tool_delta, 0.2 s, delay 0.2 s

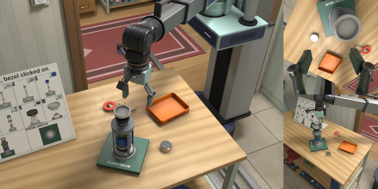R -6 761 843, 0 100 0, -89 0 45, 76. Camera 1021, 1 66 75, 100 -1 0

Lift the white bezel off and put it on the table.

R540536532500500503500
